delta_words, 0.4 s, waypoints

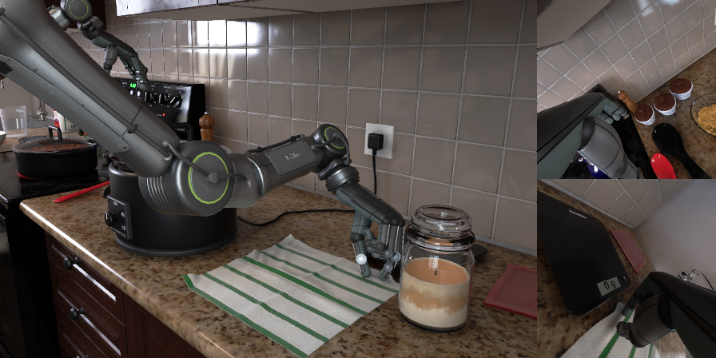R 195 385 786, -9 95 -29, 90 -4 -42, 3, tips 18 41 148, 19 70 149, 8 52 89, -12 48 79, -26 46 71. L -432 96 1428, 0 100 0, -74 0 -68, 114, tips 18 13 147, 25 -124 148, 5 -124 149, -15 -125 145, -33 -123 122. Camera 403, 0 26 97, 100 0 0

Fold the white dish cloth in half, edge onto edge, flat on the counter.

R right 12 down 2 near 6 tipaway 0 open 22t501482500i499514500m500500499r500500500l500500500 L right 1 tipaway 0
